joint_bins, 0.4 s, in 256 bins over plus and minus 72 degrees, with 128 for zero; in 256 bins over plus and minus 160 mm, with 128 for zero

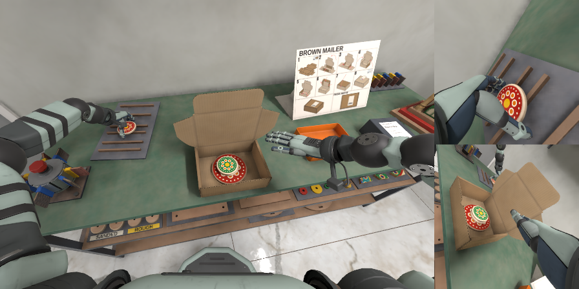R joints 124 83 73 136 52 -5 -75, 408 -213 945, 12 13 -98, 70 69 18, 24, tips 47 87 62, 22 120 82, 3 128 86, -15 122 82. L joints 104 47 53 62 33 -8 -67, 650 399 824, 1 1 -100, -100 4 -1, 81, tips 13 14 101, 18 -93 102, 3 -93 103, -10 -94 101. Torso joints 650. Base. Head 0 52. Camera 129 0 1375, 61 0 -79, 0 -100 0

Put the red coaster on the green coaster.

128 128 128 128 128 128 128 77 128 128 128 128 128 128 128 128 128 128 128 128 127 128 128 128 127 128 128 255 128 127 129 128 129 129 128 129 129 128 131 129 128 128 128 128 128 128
